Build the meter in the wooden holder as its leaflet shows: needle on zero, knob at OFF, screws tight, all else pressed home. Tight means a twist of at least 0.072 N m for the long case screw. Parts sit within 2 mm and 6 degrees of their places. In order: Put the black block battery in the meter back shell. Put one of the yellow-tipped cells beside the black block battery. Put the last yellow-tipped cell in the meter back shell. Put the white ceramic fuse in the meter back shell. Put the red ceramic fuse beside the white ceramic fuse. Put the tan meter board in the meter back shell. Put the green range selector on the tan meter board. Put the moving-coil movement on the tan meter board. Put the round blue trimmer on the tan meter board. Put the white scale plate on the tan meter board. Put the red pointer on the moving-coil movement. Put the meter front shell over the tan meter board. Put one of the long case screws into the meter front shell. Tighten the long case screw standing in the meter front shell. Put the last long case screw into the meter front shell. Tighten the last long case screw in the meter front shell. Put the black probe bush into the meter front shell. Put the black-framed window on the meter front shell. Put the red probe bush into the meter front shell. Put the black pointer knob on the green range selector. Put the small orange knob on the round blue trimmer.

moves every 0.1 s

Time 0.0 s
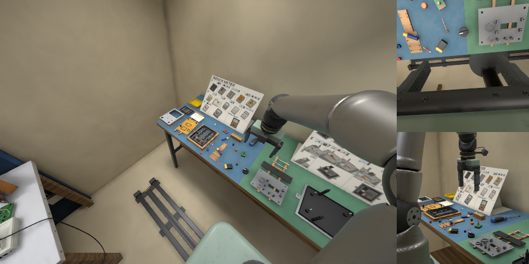C548 R565624338500600500574500433110e552526258 E542548

hold
R505500497
R512500493
R523500486
R534500480
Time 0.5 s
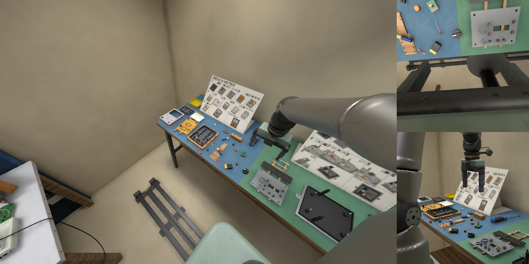C548 R573624334500600500574500433110e553525256 E542548

R546500472
R555500464
R557500458
R556500454
R552500449
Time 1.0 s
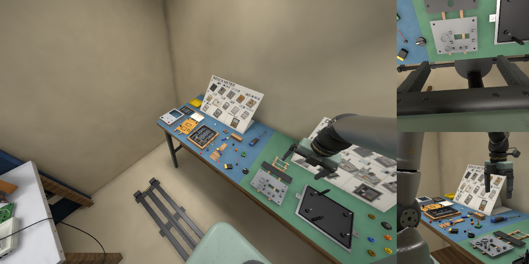C548 R603624312500600500574500433110e557523247 E542548

R548500444
R542499441
R537499439
R531500441
R525500447
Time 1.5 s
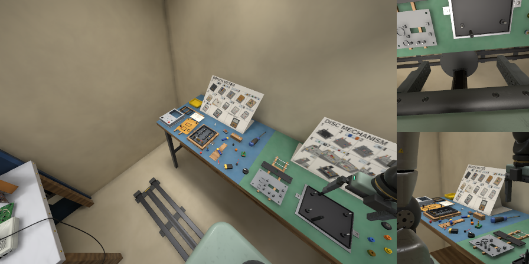C548 R623624279500600501574501433110e557522237 E542548

R520500455
R515500463
R511500473
R507500482
R504500489
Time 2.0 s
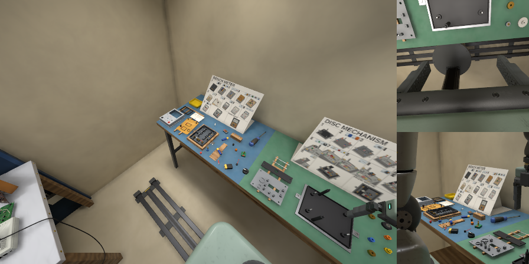C548 R630624263500600500574500433110e557521233 E542548

R502500496
hold
hold
hold
B500502500
B500507500
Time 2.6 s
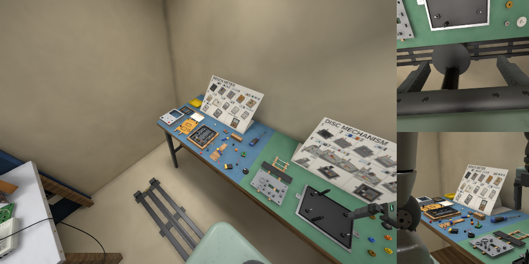C548 R630624263500600500574500433110e557521233 E542548

B500514500
B500522500
B500529500
B500535501
B499540501
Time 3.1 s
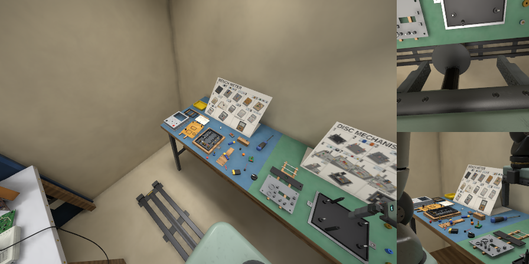C548 R630624263500600500574500433110e559521231 E542548

B499546501
B500551500
B500556500
B500560501
B500564501
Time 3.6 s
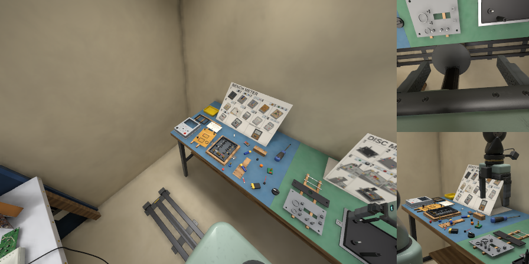C548 R630624263500600500574500433110e560521230 E542548

B499566501
B499568501
B500570501
B500570501
B500570501
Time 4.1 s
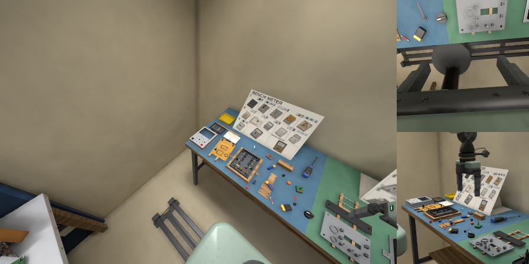C548 R630624263500600500574500433110e560521230 E542548

B500570501
B500569500
B500566500
B500563501
B501560501
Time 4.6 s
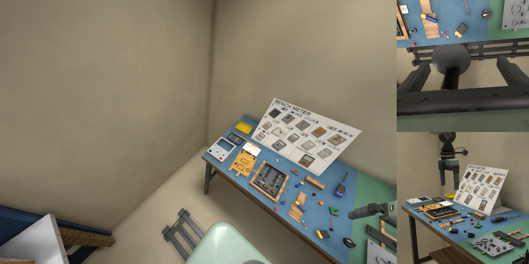C548 R630624263500600500574500433110e557521233 E542548

B501556501
B500551501
B500546500
B500541500
B500535500
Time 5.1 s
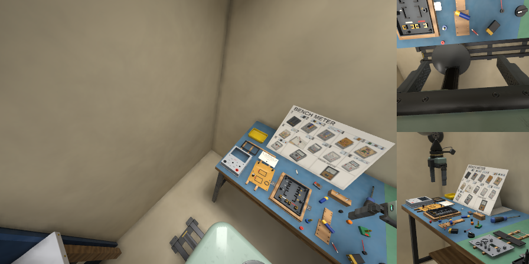C548 R630624263500600500574500433110e557521233 E542548

B500528501
B500521501
B500514500
B500508500
hold
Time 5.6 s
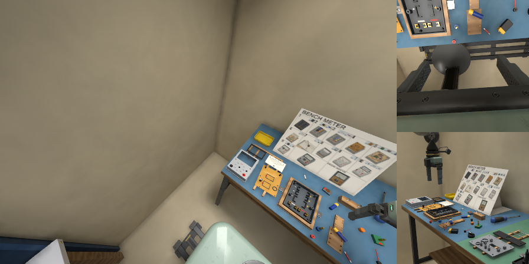C548 R630624263500600500574500433110e557521233 E542548

hold
hold
hold
hold
E492500
E470500
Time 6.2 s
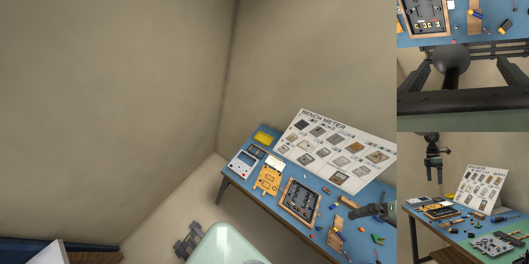C548 R630624264500600500575500433110e557521233 E542548

E438501
E405502
E380502
E367502
E367502
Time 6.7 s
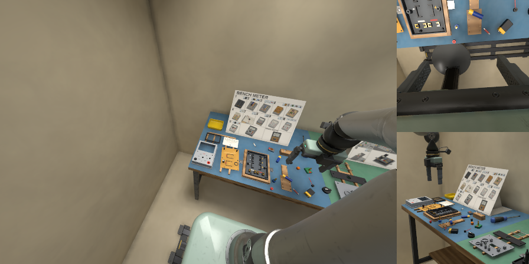C548 R598624323500600500597500478110e549521261 E513548

E382502
E410501
E446501
hold
hold
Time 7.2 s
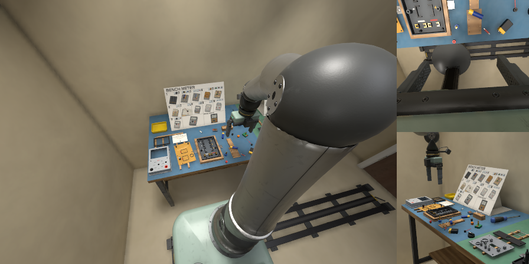C548 R547623358500600500597500523110e530521281 E487548

hold
hold
hold
hold
R505507502500503500460
R511515504500507500460
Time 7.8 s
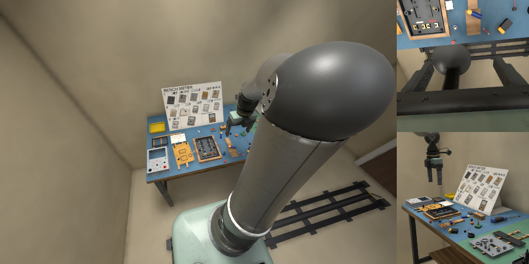C548 R547626359500600500598500521083e530521282 E486548

R519524506500512500460
R526532508500516500467
R530539510500519500500
R532542511500520500500
R534543511501521500500
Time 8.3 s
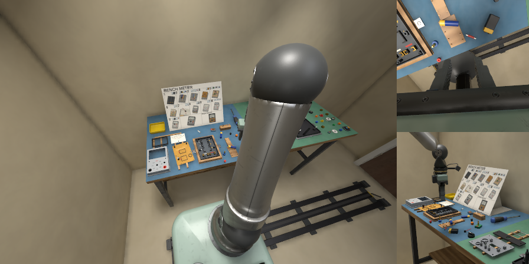C548 R562646365500600499599500488037e532526301 E486548

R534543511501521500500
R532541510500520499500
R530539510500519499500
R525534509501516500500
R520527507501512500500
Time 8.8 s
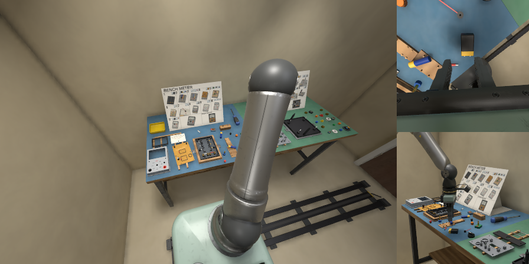C548 R578667370500600500589500454037e540539323 E486548

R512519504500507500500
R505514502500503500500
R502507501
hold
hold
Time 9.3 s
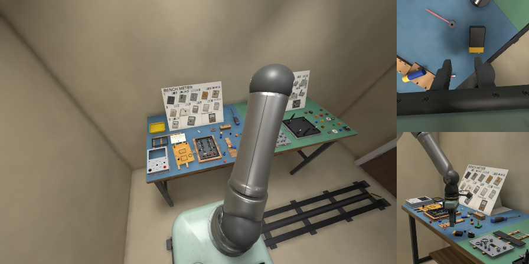C548 R581672371500600500587500450037e543543328 E486548

hold
R504494501500502500500
R510490503500503500500
R519494505500504500500
R524501506500506500500
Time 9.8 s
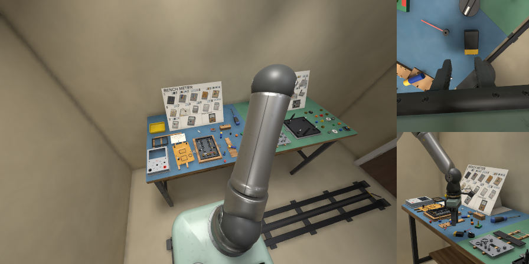C548 R587669372500600500584500446037e544543327 E486548

R519506505500505500500
R510508503
R504505502
R501502500
hold
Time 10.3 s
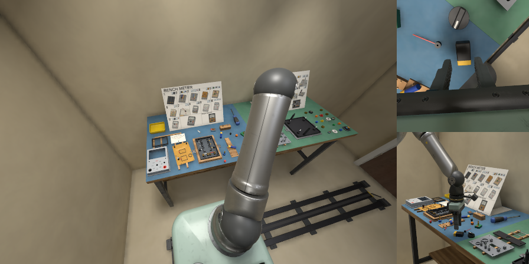C548 R591672373500600500582500443037e548547330 E486548

hold
R501510501500501500500
R502520501
R502520501500501500500
R501515500
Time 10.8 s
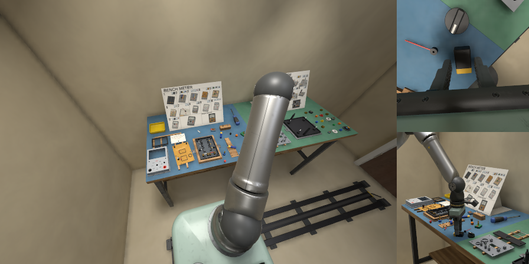C548 R592679374500600500581500442037e550550333 E486548

R500510500
R500507500
hold
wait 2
R500500500500500500463
hold
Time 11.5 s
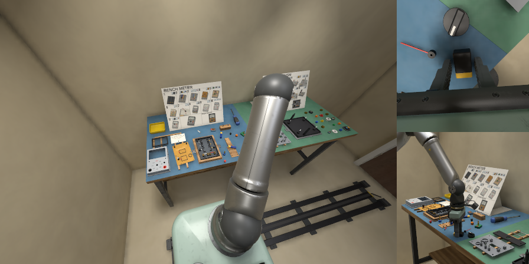C548 R592681374500600500581500442037e551552335 E486548

hold
hold
R500495500
R500486500
R496476500500496500500
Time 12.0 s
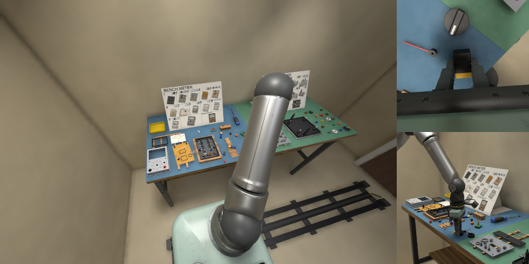C548 R592680374500600500581500442025e550551333 E486548

R488468500500490500500
R475471499500478500500
R459485499500464500500
R450497499500456500500
R447501499500454500500
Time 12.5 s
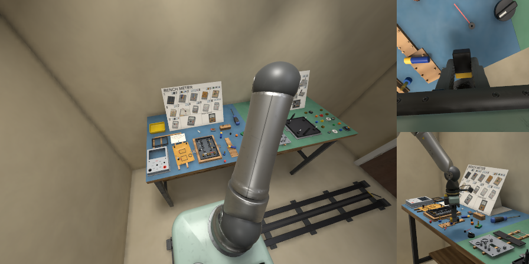C548 R578668373500600500598500481025e543540324 E486548

R447501499500454500500
R446500499499454500500
R446500499499454500500
R447501499500454500500
R447501499500454500500
